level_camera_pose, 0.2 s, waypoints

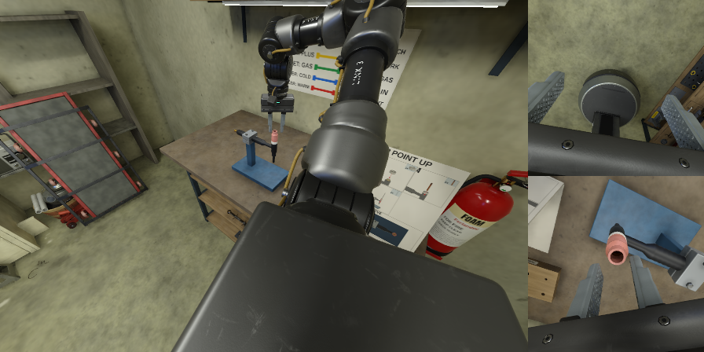R 46 349 638, 0 100 -2, -100 0 3, 32. L -562 339 74, 0 100 0, 41 0 91, 110. Base. Head -66 43. Camera 1443, 0 68 73, 100 0 0
R512587409500600498400500503032 L360585268500600500541500591110 B500500500 E500500

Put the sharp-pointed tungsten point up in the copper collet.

R519584419500600499400500503032 L359585268 E501500
